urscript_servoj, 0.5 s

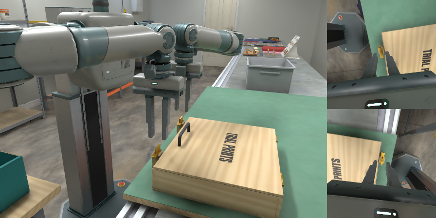R joints 93 53 -89 127 -87 92 -26, 481 -245 140, 0 0 -100, -98 -19 0, 30. L joints 86 15 -81 121 -89 99 27, 436 -11 140, 0 0 -100, 98 19 0, 28. Torso joints 668. Base. Camera 820 -776 447, -49 80 -35, 85 52 1
servoj([1.6200, 0.9168, -1.5455, 2.2210, -1.5141, 1.6033, -0.4590]) # right
rq_move(195) # right
servoj([1.5019, 0.2642, -1.4161, 2.1170, -1.5597, 1.7199, 0.4690]) # left
rq_move(200) # left
set_torso([0.668])
set_base([0.000, 0.000, 0.0000])

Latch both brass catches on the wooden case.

servoj([1.5526, 0.9215, -1.5734, 2.2239, -1.5942, 1.5625, -0.4621]) # right
rq_move(213) # right
servoj([1.4472, 0.2725, -1.4640, 2.1237, -1.6349, 1.6948, 0.4612]) # left
rq_move(206) # left
set_base([0.000, 0.000, -0.0001])
